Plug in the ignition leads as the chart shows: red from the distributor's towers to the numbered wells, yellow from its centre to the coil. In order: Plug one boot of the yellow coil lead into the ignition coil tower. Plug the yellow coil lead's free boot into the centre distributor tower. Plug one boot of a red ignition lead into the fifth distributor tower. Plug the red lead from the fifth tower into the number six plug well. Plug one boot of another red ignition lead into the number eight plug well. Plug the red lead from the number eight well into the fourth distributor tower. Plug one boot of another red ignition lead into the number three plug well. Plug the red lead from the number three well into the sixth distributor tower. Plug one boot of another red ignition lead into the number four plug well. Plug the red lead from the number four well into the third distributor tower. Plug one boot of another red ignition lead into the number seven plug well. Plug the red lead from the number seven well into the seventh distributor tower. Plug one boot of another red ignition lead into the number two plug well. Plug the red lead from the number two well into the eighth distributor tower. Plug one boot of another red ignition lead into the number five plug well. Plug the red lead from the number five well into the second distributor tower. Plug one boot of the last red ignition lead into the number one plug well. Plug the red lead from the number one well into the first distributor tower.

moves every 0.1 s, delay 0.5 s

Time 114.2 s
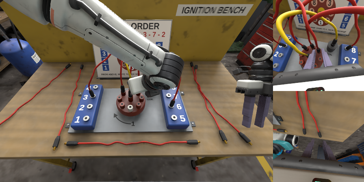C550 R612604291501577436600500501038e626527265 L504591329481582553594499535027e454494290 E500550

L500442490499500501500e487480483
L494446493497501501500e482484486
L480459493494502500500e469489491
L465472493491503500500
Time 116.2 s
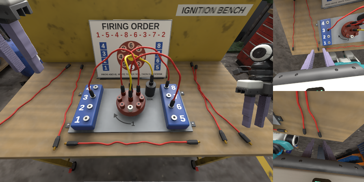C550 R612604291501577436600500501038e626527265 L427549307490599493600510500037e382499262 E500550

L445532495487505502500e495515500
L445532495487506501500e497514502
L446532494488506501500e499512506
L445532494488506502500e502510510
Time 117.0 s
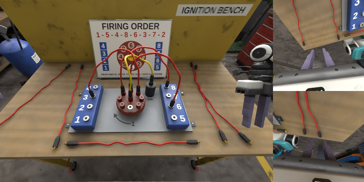C550 R612604291501577436600500501038e626527265 L380574302487590458598505480037e373514257 E500550

L470533495494504502500
L481531496497503502500
L490524498
L496515499
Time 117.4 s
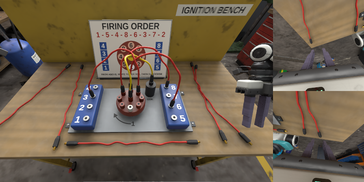C550 R612604291501577436600500501038e626527265 L358588300483581443596500472037e374519263 E500550

L499507500
hold
L500500500500500500500
hold
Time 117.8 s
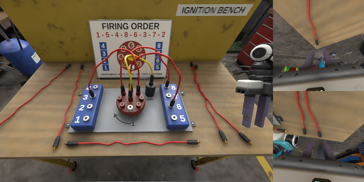C550 R612604291501577436600500501038e626527265 L346602297480575438595499468037e377528270 E500550

L500501499
L499505497
L498510495501499500500
L496518492
L496524489501499500500
L496525488
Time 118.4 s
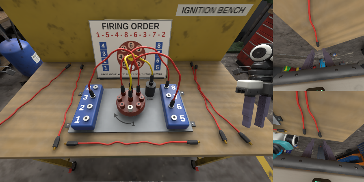C550 R612604291501577436600500501038e626527265 L346604297479576438595499467037e377529270 E500550

Re500500500 L497523490e495514493
L498517494
L498510496
L499504499
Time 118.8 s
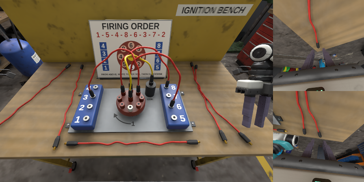C550 R612604291501577436600500501038e626527265 L345609295480576438595499468037e376530269 E500550

hold
hold
L500500500500500500463
hold
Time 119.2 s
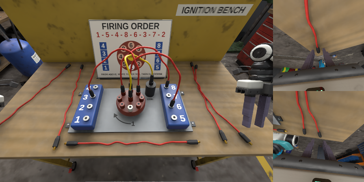C550 R612603291501577436600500501038e626527265 L344618290480576438595500469037e374535266 E500550

hold
hold
hold
hold
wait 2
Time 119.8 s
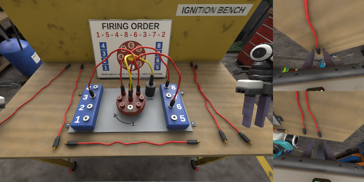C550 R612603291501577436600500501038e626527265 L344619290480576439595500469026e374536266 E500550

L500495500
L501490499501500499500
L504483496503502496500
L507479491506504493500
L512478484511508488500
L516479478514511483500
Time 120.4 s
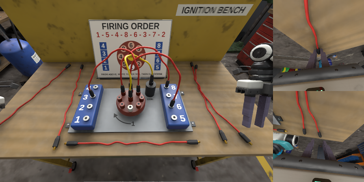C550 R612603291501577436600500501038e626527265 L344619290480576439595500469016e374535266 E500550

L520481475517513480500
L522483474518514479500
L522484473518515478500
L521484471518516477500
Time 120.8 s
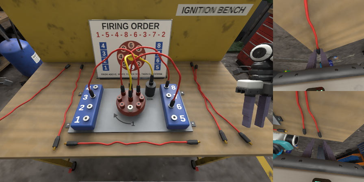C550 R612604291501577436600500501038e626527265 L346612288483582445593495464016e367531250 E500550

L520485471518516477500e512516445
L520485472518515478500e514505451
L521485474518514479500e515496456
L523486480517513480500e513491466
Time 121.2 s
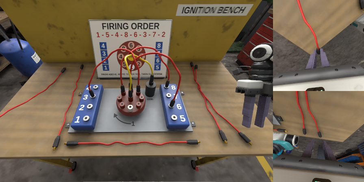C550 R612604291501577436600500501038e626527265 L355603277501596472580482442016e363540218 E500550

L529488493514511483500e509488478
L537491508511509487500e504492490
L545494522508507490500e499500502
L551496532506505492500e495503510
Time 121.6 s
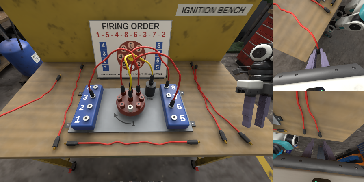C550 R612603291501577436600500501038e626527265 L362597266525596493560479423016e367545200 E500550

L553496537505504494500e492501516
L554497538505504494500e490500523
L554497539506503494500e490499526
L553497539506503494500e490498529
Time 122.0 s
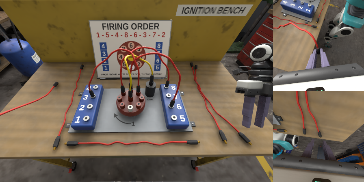C550 R612604291501577436600500501038e626527265 L375592263549587507540484410016e372541189 E500550

L551497540505503494500
L548497542505503494500
L541499547505503495500
L534499552505502496500
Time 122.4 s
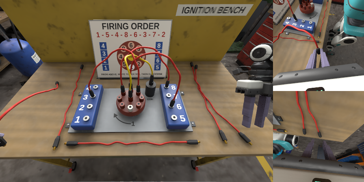C550 R612604291501577436600500501038e626527265 L398591277558581509532488406016e368542197 E500550

L527500557504502496500
L522500560504502496500
L520500561504501497500
L520501560504501498500
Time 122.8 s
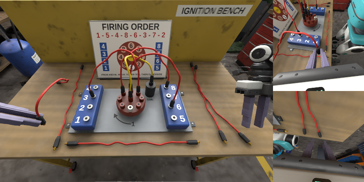C550 R612604291501577436600500501038e626527265 L423590297566574511525493403016e363538218 E500550

L521504553503501498500
L521507544503500498500
L519511531502500499500e516502531
L516513519502500499500e512500521
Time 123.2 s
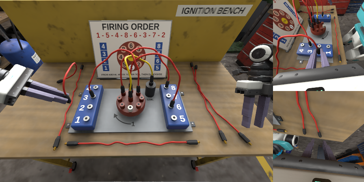C550 R612604291501577436600500501038e626527265 L433590318571570512521496402016e364533238 E500550

L512510510e506502510
L507507504
L503504501
hold
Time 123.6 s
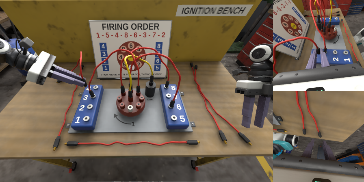C550 R612604291501577436600500501038e626527265 L443591340574566513518499402016e371533261 E500550

hold
hold
hold
hold
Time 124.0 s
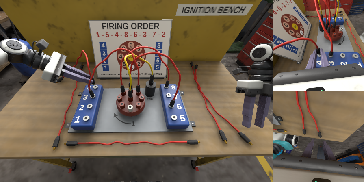C550 R612603291501577436600500501038e626527265 L449595345574566514518500402016e375533267 E500550

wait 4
L500501500
L500502499
L500503498
L499504499
L500505500
L500505500
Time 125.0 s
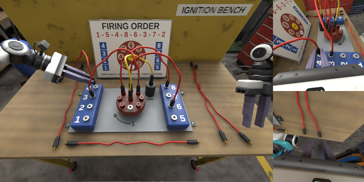C550 R612603291501577436600500501038e626527265 L449595345574566514518500402016e375533267 E500550

L500505500
L499506500
L499506500
L499507500
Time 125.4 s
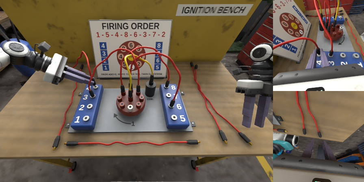C550 R612603291501577436600500501038e626527265 L448597345574566514518500402016e375534267 E500550

L499508500
L498509500
L498510499
L498512499
